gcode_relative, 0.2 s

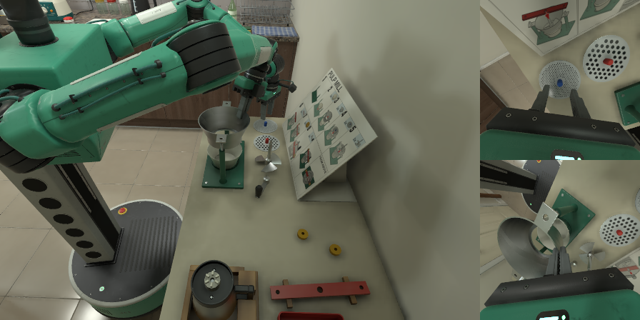R 554 14 179, -31 -22 -92, 76 53 -38, 2. L 689 189 62, -1 0 -100, -71 -71 1, 42. Base. Camera 450 -674 624, 11 72 -68, 99 -13 2

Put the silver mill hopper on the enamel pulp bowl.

T1 G91 G1 X-0.1 Y0.8 Z-2.5 A0.0 B0.0 C0.0 S0.0
